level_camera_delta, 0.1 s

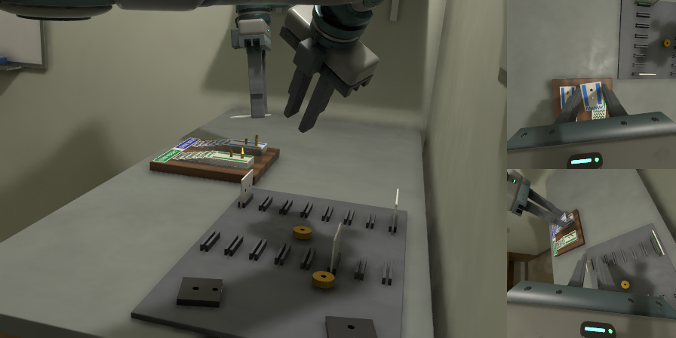R 80 170 819, -14 78 61, 67 53 -52, 22. L 25 216 1059, 12 98 -17, -13 -16 -98, 50. Base. Camera 338, 2 30 95, 100 -6 0

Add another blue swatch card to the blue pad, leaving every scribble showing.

R548519484475482485500 L496528560519514510494 B500500500
